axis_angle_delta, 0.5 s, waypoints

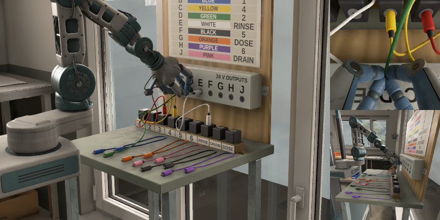R 637 -12 158, 76 1 -65, 45 71 54, 4, tips 0 -13 155, 14 0 156, 0 10 153, -9 0 154. Base. Camera -643 -1366 523, 64 73 -23, 75 -66 -2

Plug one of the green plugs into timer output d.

position: 0.0 0.0 -0.2; rotation: -0.20 -0.94 -0.26 0.5; gripper: 0.0; thumb: 0.0 1.9 -1.2; index: -2.9 0.0 -2.0; middle: 0.0 -2.4 -1.7; ring: 2.5 0.0 -1.8
base: 0.0 0.0 0.0
